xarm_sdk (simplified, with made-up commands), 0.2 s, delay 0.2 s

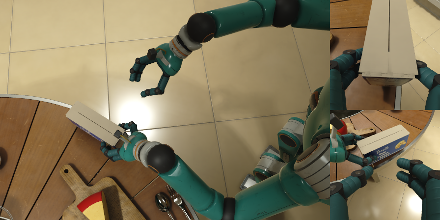R 567 307 208, 30 70 -64, 92 -40 0, 36, tips 0 -27 146, 12 26 146, -12 26 146. L 563 455 82, 76 7 -65, 10 -99 1, 56, tips 0 40 146, 12 -33 147, -12 -33 147. Camera 267 566 1043, 22 -27 -94, -78 -62 -1
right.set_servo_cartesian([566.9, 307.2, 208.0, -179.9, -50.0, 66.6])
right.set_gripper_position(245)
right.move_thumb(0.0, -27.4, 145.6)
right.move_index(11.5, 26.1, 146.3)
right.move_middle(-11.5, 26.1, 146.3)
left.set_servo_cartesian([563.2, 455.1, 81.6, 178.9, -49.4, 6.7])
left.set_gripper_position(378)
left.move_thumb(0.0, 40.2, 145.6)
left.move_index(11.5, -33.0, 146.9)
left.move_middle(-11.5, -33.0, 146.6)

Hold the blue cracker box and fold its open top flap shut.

right.set_servo_cartesian([565.1, 304.5, 212.0, -179.7, -49.9, 66.5])
right.move_thumb(0.0, -27.5, 145.6)
right.move_index(11.5, 26.4, 146.2)
right.move_middle(-11.5, 26.4, 146.2)
left.set_servo_cartesian([577.8, 485.4, 60.9, 179.0, -49.3, 10.3])
left.set_gripper_position(277)
left.move_thumb(0.0, 28.6, 144.7)
left.move_index(11.5, -23.9, 145.3)
left.move_middle(-11.5, -23.9, 145.3)
